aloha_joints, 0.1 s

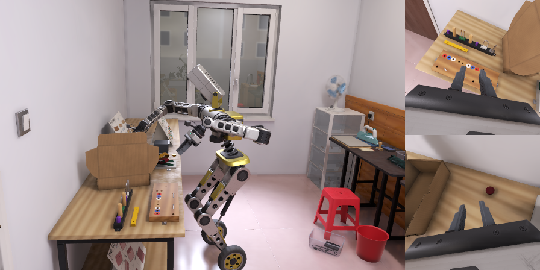R joints 94 48 -112 90 -117 28 38, 619 -210 120, 67 28 -68, 40 -92 1, 31. L joints 85 107 -68 129 -96 61 25, 394 413 282, 70 -2 -71, -3 -100 -1, 31. Torso joints 320. Base. Camera 790 1947 800, -31 -91 -26, -95 31 3
[1.478, 1.866, -1.190, 2.254, -1.673, 1.058, 0.430, 0.28, 1.632, 0.844, -1.962, 1.579, -2.046, 0.485, 0.670, 0.28, 0.320, 0.000, 0.000, 0.000]

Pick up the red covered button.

[1.475, 1.868, -1.196, 2.256, -1.678, 1.050, 0.431, 0.28, 1.575, 0.749, -1.934, 1.425, -2.145, 0.517, 0.842, 0.28, 0.322, 0.000, 0.000, 0.000]
